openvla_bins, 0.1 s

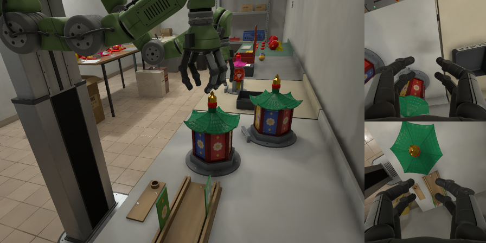R 55 -98 617, 6 90 43, 73 25 -63, 42, tips 18 -29 146, 18 29 146, -18 29 146, -18 -29 147. L 188 -181 1027, 12 91 39, 56 -39 73, 44, tips 18 30 147, 18 -30 146, -18 -30 147, -18 30 147. Base. Camera 473, -6 -90 -43

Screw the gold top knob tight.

124 130 118 129 130 128 85 128 128 128 128 128 128 128 128 128 128 128 128 128 128 128 128 128 128 89 128 128 128 128 128 128 128 128 128 128 128 128 128 128 128
